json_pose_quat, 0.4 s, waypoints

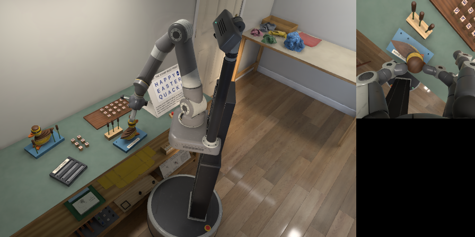R 431 -96 1024, 24 0 -97, 9 -100 2, 31, tips 0 -29 158, 30 94 176, 0 25 160, -30 95 176. Base. Camera 59 1168 2202, 5 -74 -67, -99 -14 8
{"arm": {"position": [0.431, -0.096, 1.024], "rotation": [0.005, 0.992, 0.047, 0.121], "gripper": 0.031, "thumb": [0.000, -0.029, 0.158], "index": [0.030, 0.094, 0.176], "middle": [0.000, 0.025, 0.160], "ring": [-0.030, 0.095, 0.176]}, "base": [0.000, 0.000, 0.000]}

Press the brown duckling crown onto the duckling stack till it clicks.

{"arm": {"position": [0.434, -0.095, 1.010], "rotation": [0.009, 0.991, 0.048, 0.122], "gripper": 0.017, "thumb": [0.000, -0.023, 0.155], "index": [0.030, 0.095, 0.177], "middle": [0.000, 0.015, 0.156]}}
